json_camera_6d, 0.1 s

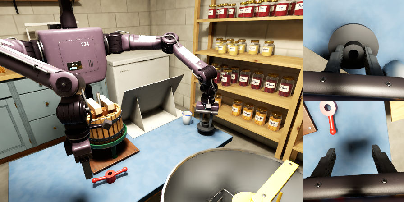R -211 218 590, 5 91 42, 42 36 -83, 64. L 295 124 977, 4 91 41, -94 -10 32, 35. Base. Camera 584, -5 -91 -41
{"right": {"position": [-0.211, 0.218, 0.590], "rotation": [0.908, -0.213, 0.361, 0.416, 0.365, -0.833], "gripper": 0.064}, "left": {"position": [0.295, 0.124, 0.977], "rotation": [-0.330, 0.404, -0.853, -0.943, -0.098, 0.318], "gripper": 0.035}, "base": [0.000, 0.000, 0.000]}

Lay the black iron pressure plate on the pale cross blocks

{"right": {"position": [-0.212, 0.217, 0.590], "rotation": [0.908, -0.214, 0.360, 0.416, 0.364, -0.834], "gripper": 0.064}, "left": {"position": [0.260, 0.087, 0.950], "rotation": [-0.330, 0.404, -0.853, -0.943, -0.098, 0.319], "gripper": 0.000}, "base": [0.000, 0.000, 0.000]}
